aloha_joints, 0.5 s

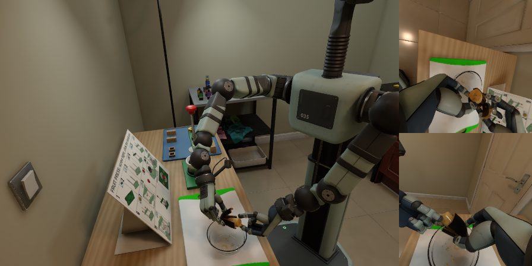R joints 103 10 31 66 -15 -23 -16, 601 15 965, -30 49 -82, 86 51 -2, 11, tips 13 23 105, 12 55 106, 6 38 53, -8 36 48. L joints 115 15 13 107 -26 25 99, 568 60 970, 59 -81 -2, -23 -19 95, 7, tips 13 -25 105, 13 -53 105, 5 -36 63, -8 -34 56. Torso joints 794. Base. Camera 931 418 1529, -49 -75 -45, -81 58 -7
[1.999, 0.261, 0.232, 1.861, -0.449, 0.428, 1.733, 0.08, 0.013, -0.025, 0.105, 0.013, -0.053, 0.105, 0.005, -0.036, 0.063, -0.008, -0.034, 0.056, 1.804, 0.175, 0.539, 1.160, -0.269, -0.403, -0.286, 0.14, 0.013, 0.023, 0.105, 0.012, 0.055, 0.106, 0.006, 0.038, 0.053, -0.008, 0.036, 0.048, 0.794, 0.000, 0.000, 0.000]

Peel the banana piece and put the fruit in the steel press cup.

[1.999, 0.261, 0.232, 1.861, -0.449, 0.427, 1.733, 0.24, 0.013, -0.016, 0.104, 0.013, -0.063, 0.105, 0.005, -0.037, 0.063, -0.008, -0.034, 0.056, 1.712, 0.206, 0.597, 1.066, -0.325, -0.497, -0.248, 0.00, 0.013, 0.032, 0.103, 0.014, 0.045, 0.104, 0.006, 0.037, 0.053, -0.008, 0.036, 0.048, 0.794, 0.000, 0.000, 0.000]
